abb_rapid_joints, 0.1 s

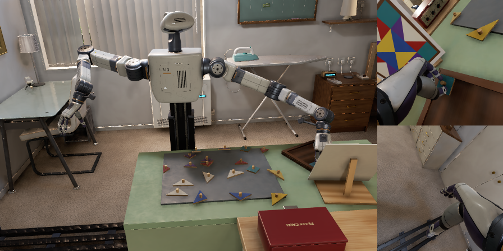R joints 66 119 -84 135 -130 55 -106, 320 -519 1021, 0 0 -100, 77 -64 0, 96, tips 15 -12 123, 21 106 124, 4 106 125, -13 107 122, -28 104 102. L joints 3 67 4 59 96 -59 -53, 461 675 890, 0 -1 -100, -97 22 0, 8, tips 16 -30 125, 15 -63 125, 7 -44 72, -10 -41 64, -21 -39 58. Torso joints 757. Base. Camera 1745 164 1684, -91 -6 -42, -5 100 -4
T_ROB_R: MoveAbsJ [66.4,119.4,-84.2,134.9,-130.0,55.0,-106.2], vmax, fine, tool0;
T_ROB_R: g_MoveTo 96.0;
T_ROB_R: Set_thumb [14.9,-12.1,123.1];
T_ROB_R: Set_index [21.1,105.7,124.2];
T_ROB_R: Set_middle [4.0,106.3,125.3];
T_ROB_R: Set_ring [-12.5,106.7,121.6];
T_ROB_R: Set_little [-28.1,104.4,102.2];
T_ROB_L: MoveAbsJ [3.3,66.8,3.9,58.6,95.5,-59.0,-52.8], vmax, fine, tool0;
T_ROB_L: g_MoveTo 8.1;
T_ROB_L: Set_thumb [15.6,-30.4,124.7];
T_ROB_L: Set_index [15.3,-63.2,125.3];
T_ROB_L: Set_middle [6.6,-43.7,71.9];
T_ROB_L: Set_ring [-9.6,-40.7,63.9];
T_ROB_L: Set_little [-21.5,-39.3,58.0];
Set_torso [756.7];
Set_base [0.0,0.0,0.0];

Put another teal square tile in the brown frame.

T_ROB_R: MoveAbsJ [66.4,119.5,-84.3,134.9,-130.0,54.9,-106.2], vmax, fine, tool0;
T_ROB_L: MoveAbsJ [1.1,68.6,5.5,61.8,95.8,-59.3,-49.8], vmax, fine, tool0;
T_ROB_L: g_MoveTo 8.0;
T_ROB_L: Set_thumb [15.5,-30.2,124.2];
T_ROB_L: Set_index [14.7,-64.0,125.3];
T_ROB_L: Set_middle [6.6,-43.7,73.7];
T_ROB_L: Set_ring [-9.6,-40.7,65.6];
T_ROB_L: Set_little [-21.3,-39.3,58.7];
Set_base [0.0,-0.2,0.0];
